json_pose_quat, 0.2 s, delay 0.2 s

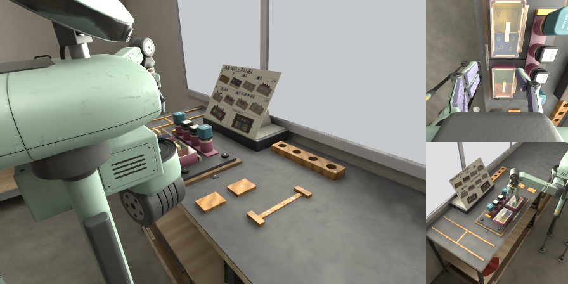R 428 503 211, 0 1 -100, 100 -1 0, 75. Base. Camera 97 -482 514, 48 77 -42, 83 -55 -7
{"arm": {"position": [0.428, 0.503, 0.211], "rotation": [0.003, -0.711, -0.703, -0.002], "gripper": 0.075}, "base": [0.000, 0.000, 0.000]}

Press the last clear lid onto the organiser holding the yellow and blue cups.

{"arm": {"position": [0.421, 0.485, 0.222], "rotation": [0.000, -0.711, -0.703, -0.002], "gripper": 0.100}}
